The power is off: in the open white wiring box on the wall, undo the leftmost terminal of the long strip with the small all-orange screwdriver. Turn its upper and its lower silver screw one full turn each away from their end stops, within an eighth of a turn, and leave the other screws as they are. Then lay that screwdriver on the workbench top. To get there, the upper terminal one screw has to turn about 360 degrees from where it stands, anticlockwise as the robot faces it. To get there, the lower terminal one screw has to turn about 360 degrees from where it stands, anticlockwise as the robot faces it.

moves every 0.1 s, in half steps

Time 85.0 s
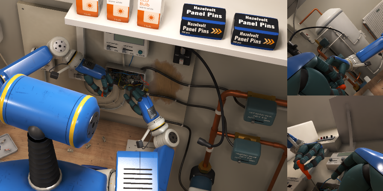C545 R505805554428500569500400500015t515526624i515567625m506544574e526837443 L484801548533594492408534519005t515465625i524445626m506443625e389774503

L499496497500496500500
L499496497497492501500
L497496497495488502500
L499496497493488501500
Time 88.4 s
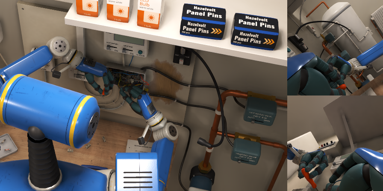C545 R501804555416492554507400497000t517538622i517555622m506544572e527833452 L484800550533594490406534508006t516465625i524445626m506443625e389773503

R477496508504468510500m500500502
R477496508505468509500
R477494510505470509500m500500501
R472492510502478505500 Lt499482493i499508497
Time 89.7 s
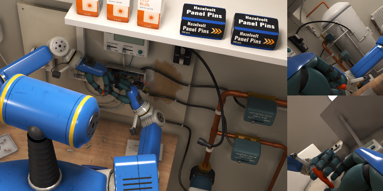C545 R488802558406483529517401497011t515528624i515565626m506543574e523824469 L484800550533594490406534508005t516465625i525446626m506443625e389773503

Rt500505500i500495500
hold
Rt500505500i500494500
Rt500502500i501494500
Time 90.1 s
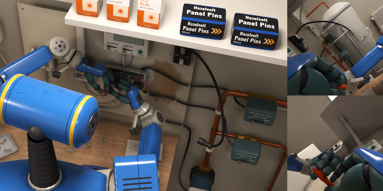C545 R488802558406483529517401497004t515532625i516559626m506543574e523824469 L484800550533594490406534508005t516465625i525446626m506443625e388773503

Rt500499500i501494500
Ri501494500
Rt500501500i500495500
Rt501508498i501494497m500500499
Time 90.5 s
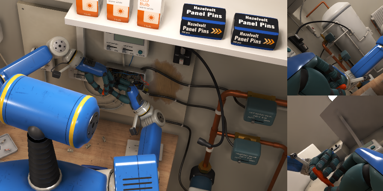C545 R488802558406483529517401497002t515532625i516554626m506543574e523824469 L484800550533594490406534508006t515465625i525446626m506443625e388773503

Rt501514496i502489495m500500497
Rt502517494i503485493
Rt501516495m500500497
Rm500500497
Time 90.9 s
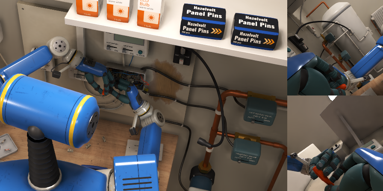C545 R488802559406483529517401497000t516534624i517554625m506544571e523824469 L484800550533594490406534508005t516465624i525445626m506443625e389773503

Rm500500497
Rm500500497
hold
Rm500500497
hold
Rm500500497
hold
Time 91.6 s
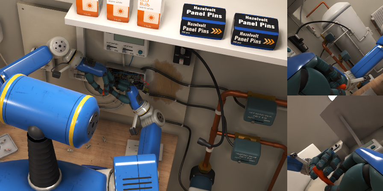C545 R488802559406483529517401497000t515534624i517554625m506544565e523824469 L484800550533594490406534508005t516465624i525445626m506443625e389773503

hold
Rt502523491i503478489m500501499 Lt501475490i496512496m500512494
Rt503527489i504474487m500501499 Lt501471487i495515494m499514492
Rt503527488i504474486m500501499 Lt501470487
R503496499 L499496502
R504498501t503527488
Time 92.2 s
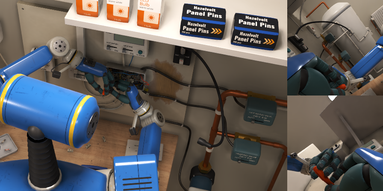C545 R488802559406483529517401497000t516535624i517553625m506545563e523823469 L484800550533594490406534508005t515464624i524445626m504443625e389773503

L498498506
R504498501
hold
hold
R504498501
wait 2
